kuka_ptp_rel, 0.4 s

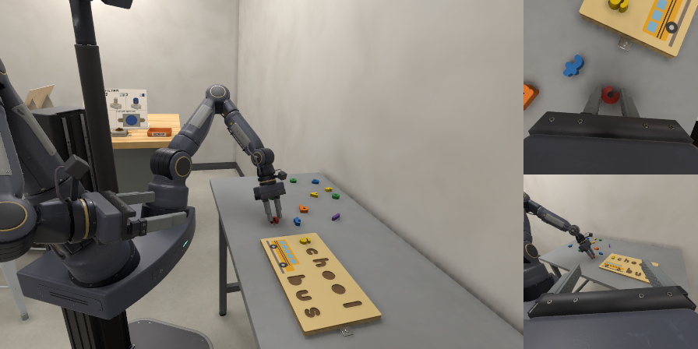R joints 25 -16 -22 130 56 86 50, 295 -224 293, 51 84 -17, 86 -52 4, 110. L joints 70 35 58 120 127 -30 -23, 424 282 25, 32 -29 -90, -66 -75 1, 32. Torso joints 505. Base. Camera 581 -654 558, -21 91 -36, 97 24 5

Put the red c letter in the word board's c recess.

L: PTP_REL {A1 4.91, A2 -3.93, A3 8.65, A4 -1.05, A5 7.38, A6 -5.52, A7 -3.74}
L: GRIP(0.0)
